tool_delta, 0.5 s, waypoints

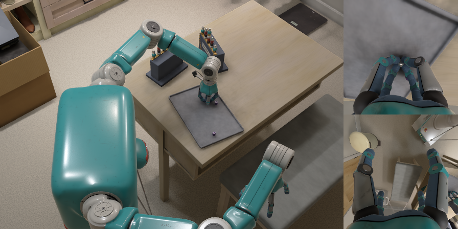R 303 1213 640, 0 100 0, -8 0 100, 126, tips 0 -73 123, 72 0 123, 0 72 123, -72 0 123. L 176 1496 1260, 0 100 -1, 1 1 100, 8, tips 0 11 123, 11 0 123, 0 -11 123, -11 0 123. Base. Camera 1514, 1 79 62, 100 -1 0

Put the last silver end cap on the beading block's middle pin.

R500500500500500500500t500500500m500500500r500500500 L500500482500500500492t500492495i487500493m500512493r513500493 B500500500
